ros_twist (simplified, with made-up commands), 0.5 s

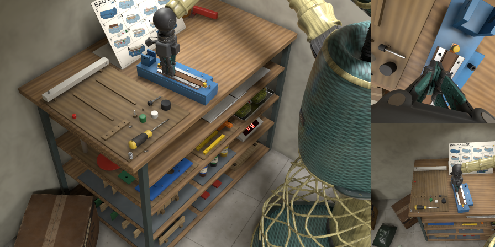R 644 -389 83, -4 2 -100, -48 -88 0, 0. Base. Camera 601 1130 1276, -1 -71 -70, -100 1 0

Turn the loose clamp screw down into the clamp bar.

twist: {linear: {x: 0.001, y: 0.000, z: 0.000}, angular: {x: 0.00, y: -0.01, z: -0.01}}
gripper: {position: 0.015}
cmd_vel: {linear: {x: 0.000, y: 0.000}, angular: {z: 0.000}}
